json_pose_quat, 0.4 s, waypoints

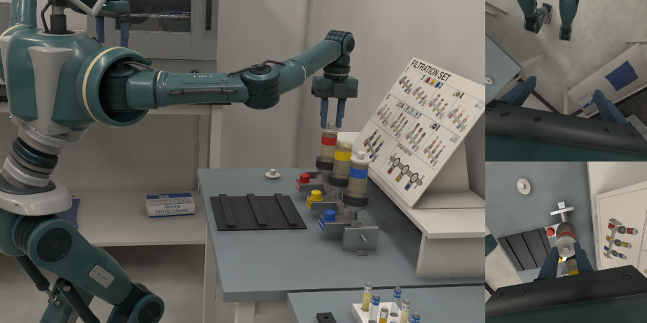R 544 -462 978, 0 0 -100, 79 -61 0, 30. L 308 185 1120, 0 0 -100, 0 100 0, 110. Base. Camera -724 -1324 1391, 69 64 -33, 69 -72 5
{"right": {"position": [0.544, -0.462, 0.978], "rotation": [0.001, 0.897, 0.442, -0.001], "gripper": 0.030}, "left": {"position": [0.308, 0.185, 1.120], "rotation": [0.000, 0.000, 1.000, 0.000], "gripper": 0.110}, "base": [0.000, 0.000, 0.000]}

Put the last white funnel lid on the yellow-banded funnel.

{"right": {"position": [0.544, -0.450, 1.003], "rotation": [0.001, 0.898, 0.439, -0.001]}, "left": {"rotation": [0.000, 0.000, 1.000, 0.001]}, "base": [0.000, 0.000, 0.001]}
